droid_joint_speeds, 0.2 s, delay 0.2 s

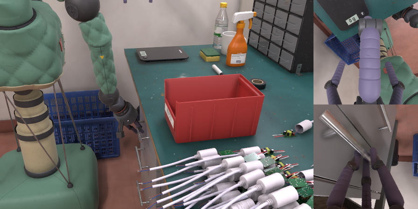R joints 37 61 51 62 -39 -24 -96, 466 -226 517, 48 26 -84, -87 0 -49, 20. L joints -29 34 11 93 -22 54 43, 493 -45 1005, 0 0 -100, 0 -100 0, 102. Torso joints 228. Camera 322 -1317 1228, 17 86 -47, 98 -19 1

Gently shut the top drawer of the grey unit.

[-0.01, 0.01, -0.02, 0.00, -0.01, 0.01, 0.03, 0.53, 0.00, 0.00, 0.00, 0.00, 0.00, 0.00, 0.00, 0.00, 0.000]
